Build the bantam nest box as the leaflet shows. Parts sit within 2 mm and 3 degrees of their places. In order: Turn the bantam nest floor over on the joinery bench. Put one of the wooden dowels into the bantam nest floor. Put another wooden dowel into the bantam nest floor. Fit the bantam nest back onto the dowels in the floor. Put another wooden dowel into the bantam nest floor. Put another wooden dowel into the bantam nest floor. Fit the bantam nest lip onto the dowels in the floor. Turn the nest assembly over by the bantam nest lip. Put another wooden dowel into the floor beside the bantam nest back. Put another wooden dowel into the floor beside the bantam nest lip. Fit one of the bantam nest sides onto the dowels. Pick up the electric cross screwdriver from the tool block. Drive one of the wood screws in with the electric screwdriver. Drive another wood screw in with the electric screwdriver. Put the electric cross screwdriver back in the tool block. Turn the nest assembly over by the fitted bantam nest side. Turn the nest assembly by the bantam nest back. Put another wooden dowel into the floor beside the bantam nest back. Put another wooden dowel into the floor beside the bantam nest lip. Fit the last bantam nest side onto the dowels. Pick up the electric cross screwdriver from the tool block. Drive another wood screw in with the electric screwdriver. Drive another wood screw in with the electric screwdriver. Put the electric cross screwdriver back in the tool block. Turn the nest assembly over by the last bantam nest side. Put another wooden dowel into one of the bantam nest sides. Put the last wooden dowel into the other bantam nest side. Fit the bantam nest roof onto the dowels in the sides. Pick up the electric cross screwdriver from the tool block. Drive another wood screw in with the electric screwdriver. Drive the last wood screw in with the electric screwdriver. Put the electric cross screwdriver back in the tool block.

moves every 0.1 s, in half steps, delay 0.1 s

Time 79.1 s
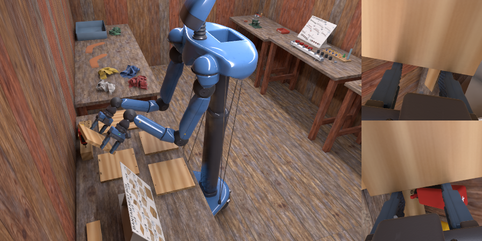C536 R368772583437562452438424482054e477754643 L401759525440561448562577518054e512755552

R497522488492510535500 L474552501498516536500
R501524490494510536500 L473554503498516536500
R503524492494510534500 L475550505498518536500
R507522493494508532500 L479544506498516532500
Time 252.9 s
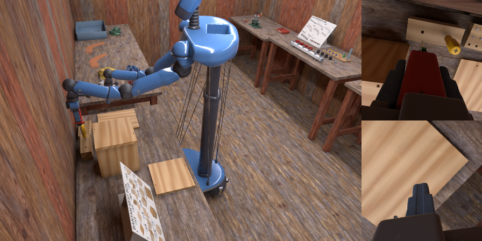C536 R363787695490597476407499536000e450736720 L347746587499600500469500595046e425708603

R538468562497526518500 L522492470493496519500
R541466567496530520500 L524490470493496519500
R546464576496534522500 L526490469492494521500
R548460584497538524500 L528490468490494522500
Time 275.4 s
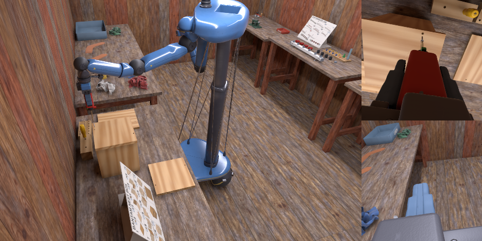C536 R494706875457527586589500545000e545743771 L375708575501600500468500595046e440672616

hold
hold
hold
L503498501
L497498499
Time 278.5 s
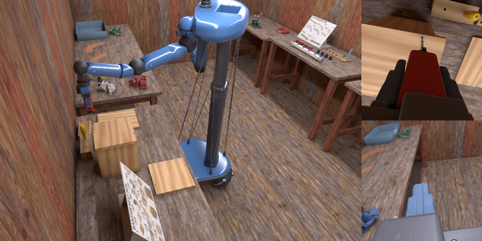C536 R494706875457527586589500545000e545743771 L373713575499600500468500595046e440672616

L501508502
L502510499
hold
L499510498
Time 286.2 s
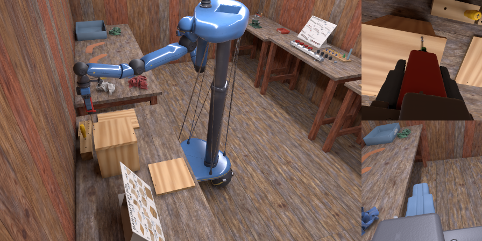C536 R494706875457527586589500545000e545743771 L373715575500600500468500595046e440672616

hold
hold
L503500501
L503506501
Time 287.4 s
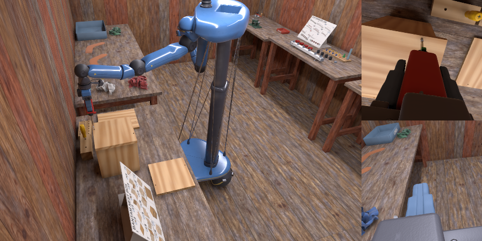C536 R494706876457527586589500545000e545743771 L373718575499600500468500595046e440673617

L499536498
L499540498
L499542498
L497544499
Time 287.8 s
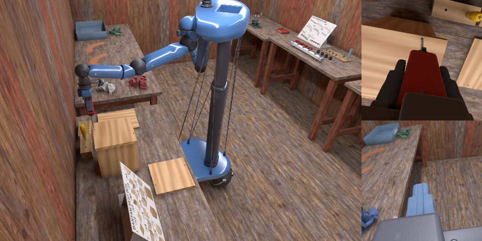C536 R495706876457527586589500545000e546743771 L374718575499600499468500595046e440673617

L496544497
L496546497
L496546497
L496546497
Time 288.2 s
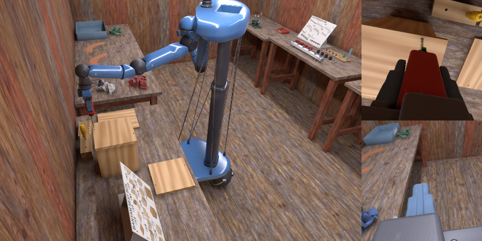C536 R495706876457527586589500545000e546743771 L374719575499600499468501595046e440673617

L496548497
hold
hold
hold
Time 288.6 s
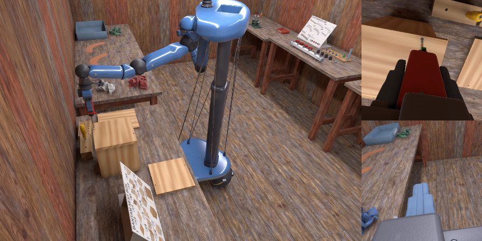C536 R495706876457527586589500545000e545743771 L374719575499600499468501595046e440673617

L496548497
hold
hold
L496548497
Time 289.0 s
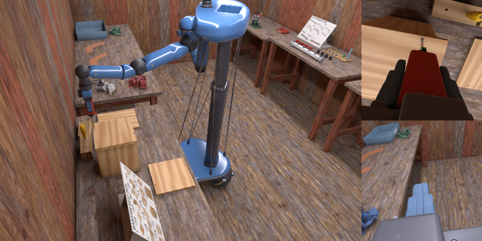C536 R495706876457527586589500545000e545743771 L374719575499600499467501595046e440674617

hold
hold
L496548497
hold
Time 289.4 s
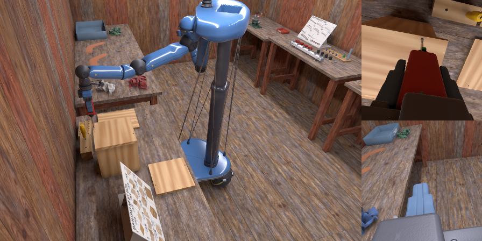C536 R495706876457527586589500545000e545743771 L374720575499600499467501595046e440674617

L496548497
L496548497
L496548497
L496548497
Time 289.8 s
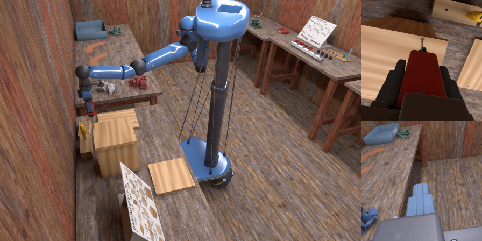C536 R495706876457527586589500545000e545743771 L374720575499600499467501594046e440674617

L496548497
L496548497
L496550497
hold
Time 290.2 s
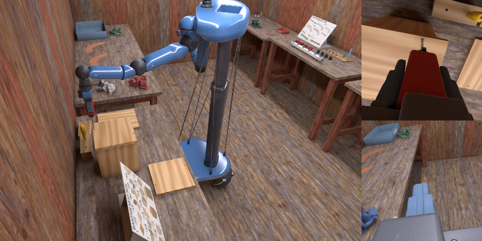C536 R495706876457527586589500545000e545743771 L374720575499600499467500594046e440674617

hold
hold
L496548497
L496550497
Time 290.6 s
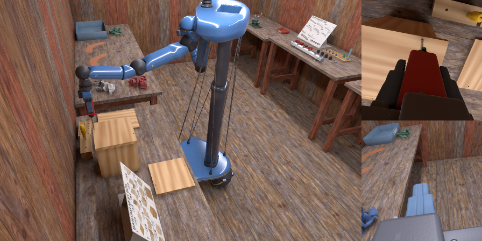C536 R495706876457527586589500545000e545743771 L374721575499600499467500594046e440674617

hold
hold
hold
L496548497
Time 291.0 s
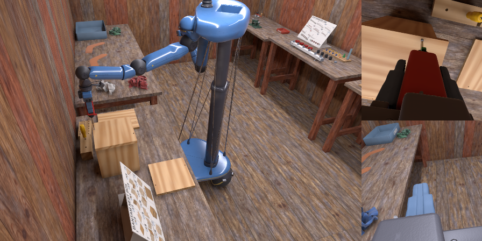C536 R495706876457527586589500545000e545743771 L374721575499600499467500594046e440674617

L496550497
hold
hold
hold
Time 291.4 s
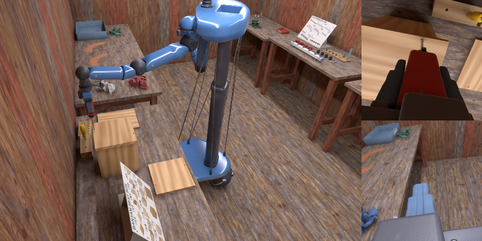C536 R495706876457527586589500545000e545743771 L374722575499600499467500594046e440674617

hold
hold
hold
hold
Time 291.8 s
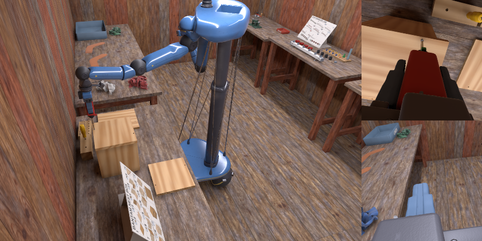C536 R495706876457527586589500545000e545743771 L374722575499600499467500594046e440674617

L497546499
L497548499
hold
L496548497
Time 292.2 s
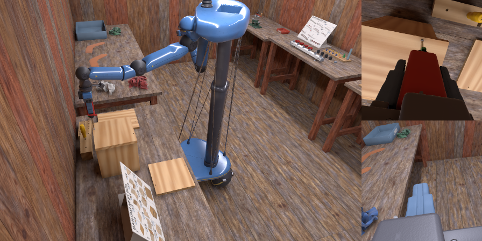C536 R495706876457527586589500545000e545743771 L374722575499600499467501594046e440675617

L496548497
L496548497
L496550497
hold
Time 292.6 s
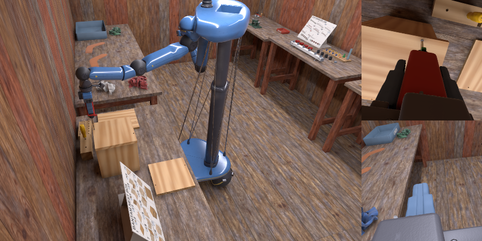C536 R495706876457527586589500545000e545743771 L374722575499600499467500594046e440674617

hold
hold
L496550497
hold
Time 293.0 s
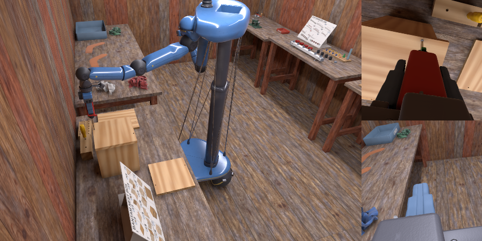C536 R495706876457527586589500545000e545743771 L374723575499600499466500594046e440674617

hold
hold
L496550497
hold
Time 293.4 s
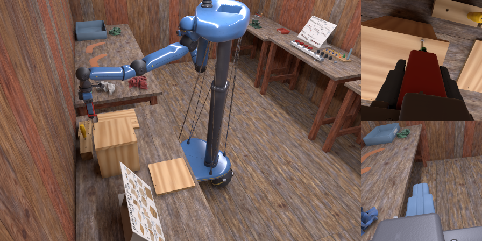C536 R495706876457527586589500545000e545743771 L374723575499600499466500594046e440674617

hold
hold
L496550497
hold
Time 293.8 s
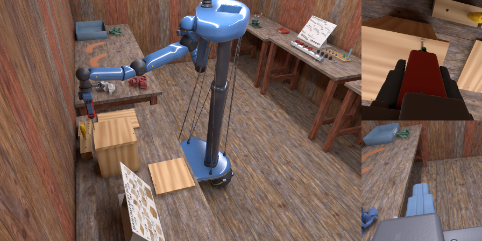C536 R495706876457527586589500545000e545743771 L374723575499600499466500594046e440674617

hold
hold
hold
L494522497
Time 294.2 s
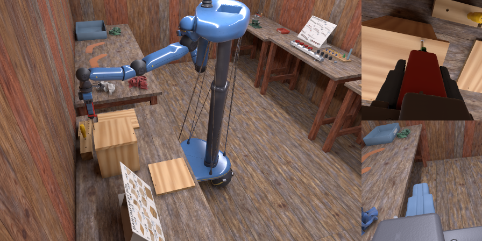C536 R495706876457527586589500545000e545743771 L374723575499600499466500594046e440674617

L490498494
L490478494502504499500
L494464497498500505500
L498466501493498513500
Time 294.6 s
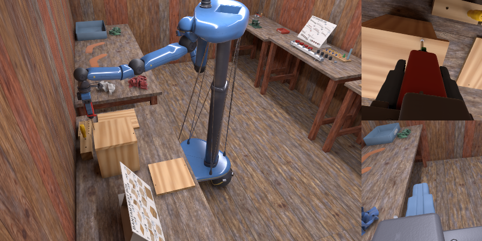C536 R493706875457527586589500545000e545743771 L372721574500600500468500595046e440672616

L508480509494498515500
L510488513493496516500
L510494513492496518500
L510500513491496521500
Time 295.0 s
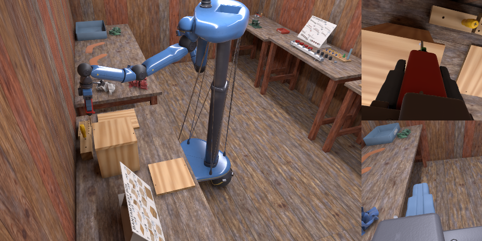C536 R494706876457527586589500545000e545743771 L373717576489599495466501594046e444688619

L513500515488496523500
L519496521487496526500
L524492526487496530500
L529490527485496534500
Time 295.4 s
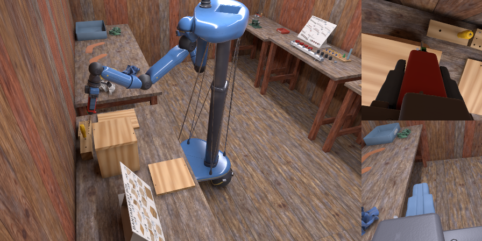C536 R493706875457527586589500545000e545743771 L376717580470594485462502593046e453707625

L534492532483496535500
L538490536482496538500
L542488538480496541500
L550486543479496544500
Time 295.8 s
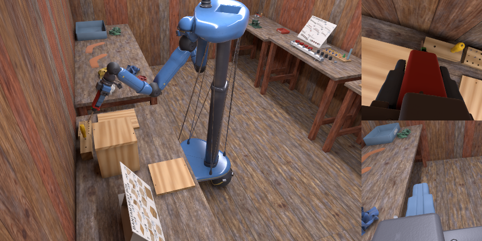C536 R494706875457527586589500545000e545743771 L384716587446580472459504591046e469725636

L559482547478496547500
L565476551481496547500
L565474551482496545500
L560476546483496539500
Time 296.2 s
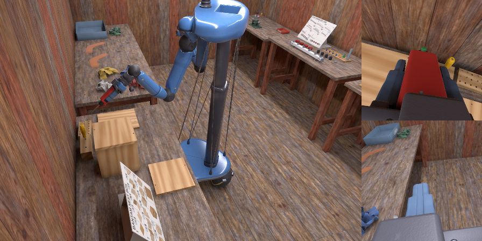C536 R494706875457527586589500545000e545743771 L395713596426555461455503589046e487737647

L552480540486498533500
L540484530490500524500
L528488521494500517500
L516492512
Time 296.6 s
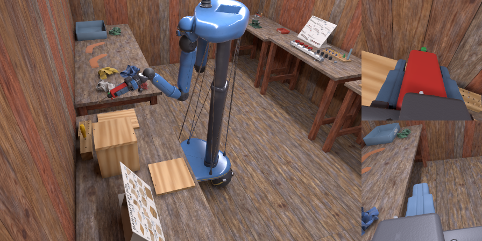C536 R494706875457527586589500545000e545743771 L408708606416529455453500588046e512743662

hold
hold
hold
L500498500498500501500
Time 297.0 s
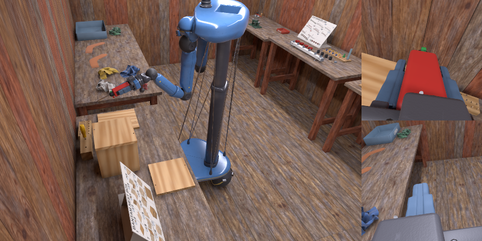C536 R494706875457527586589500545000e545743771 L409708607415527455453500588046e513743662

B500500499
B500507492
B501520479
B502534466
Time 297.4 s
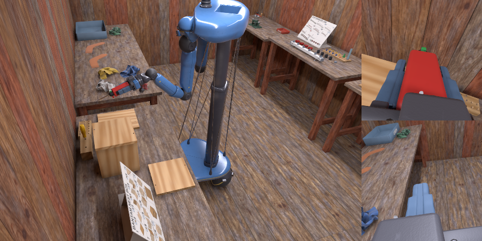C536 R496706875458527587590500543000e546743768 L407707608414526456454501589046e510743660

B503542457
B503545454
B503543457
B502535465
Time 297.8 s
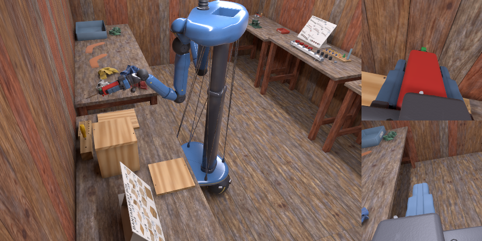C536 R511705862470526592595500531000e546743750 L387708609409527468466500594046e496743648

B501522476
B500507489
hold
hold
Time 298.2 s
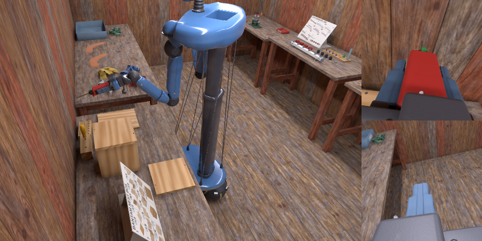C536 R517705856476526593597500525000e546743745 L378708611408527473472500596046e492743645

hold
hold
hold
hold
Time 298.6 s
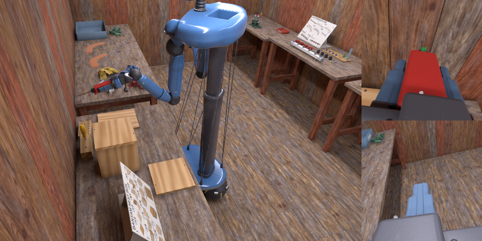C536 R518706859476527593597500525000e547743745 L380707613407526473472500596046e492743646

hold
hold
hold
hold
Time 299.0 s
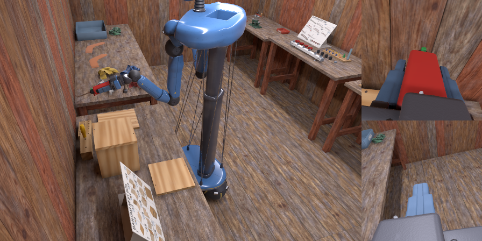C536 R517706858476527593597500525000e546743745 L379708612408527473472500596046e492743645

R500504497e500506500 L500506497e500506500
R500516497e500518500 L500518497e500518500
R500528500e500530500 L500528500e499530498
R501538502e500538500 L501536502e500538500
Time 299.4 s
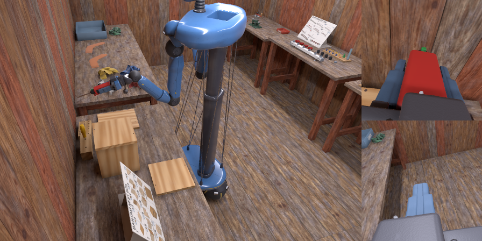C536 R518709857476527593597500525000e547747745 L379711612408527473472500596046e492747645

R501548502e500542494 L501544502e504542502
R501552502e502542493 L501548502e507542502
R500548500e500542494 L501546502e504540502
R500542500e502540499 L502540499e500540500
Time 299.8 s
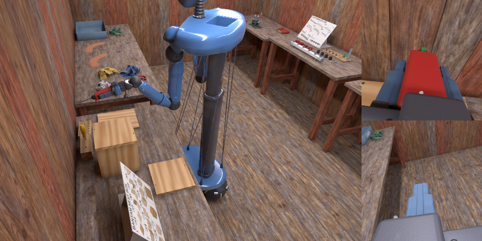C536 R518719858476527593597500525000e547756743 L379721612407527473472500596046e494756646

R502540499e500540500 L502538499e500540500
R502536499e500540503 L500536500e497540500
R501538502e500540503 L501536502e497540500
R501540502e498540501 L501536502e499540498
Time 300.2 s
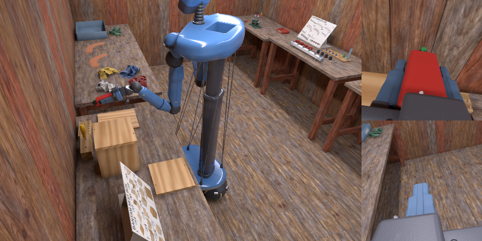C536 R518728858476527593597500525000e547765744 L379730612408527473472500596046e493765646

R500540500e500540500 L501538502e499540498
R500540500e500540500 L500540500e500540500
R500540500e500540500 L502540499e500540500
R502540499e500540500 L502536499e499540498
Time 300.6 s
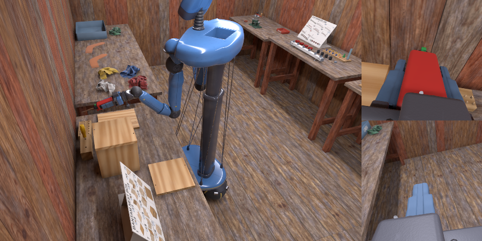C536 R517736858476527593597500525000e547772743 L379738612408527473472500596046e493772646

R503540500e500540500 L501536502e499540498
R501538502e500540503 L501536502e497540500
R500530500e498540507 L503530500e493540498
R500518500e498532510 L502518499e489532496
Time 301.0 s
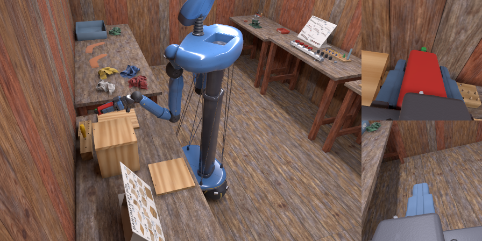C536 R518745858476527593597500525000e547781744 L379747612408527473472500596046e493781646

hold
hold
R503502500
hold
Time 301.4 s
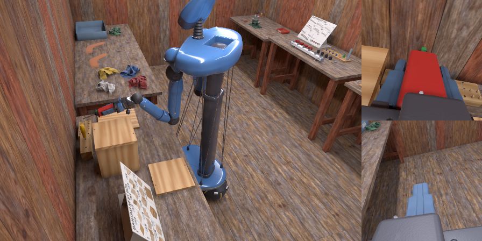C536 R517747858476526593597500525000e546785745 L379750612408527473472500596046e492785645

hold
R500500500 L478504511505502493500
L452508521508506485500
L433512527510508478500
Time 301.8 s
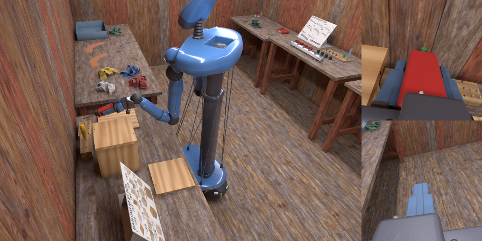C536 R518748858476527593597500525000e547785745 L376750614408531475473499596046e485785644

L424518532513508473500
L418524534517506461500
L418530537517504453500
L423530536516502449500
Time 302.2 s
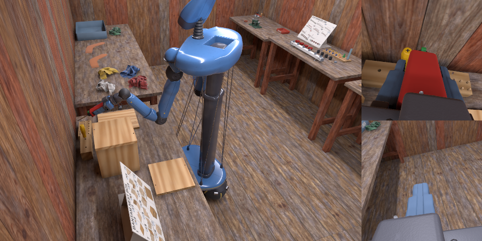C536 R518748858476527593597500525000e546785745 L360755620416552483477495597046e466780641

L430530532514500446500
L440526529512498450500
L449520526510496454500
L456516525510498457500
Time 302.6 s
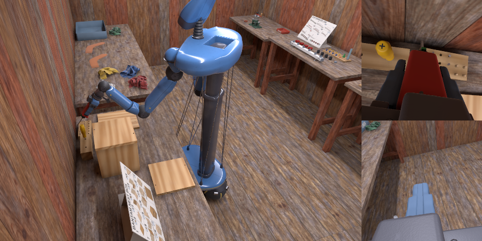C536 R517748858476527593597500525000e546785745 L344762627444582490475494597046e438765640

L462512523508498461500
L466512522507498465500
L472510522506498468500
L479508521506496471500
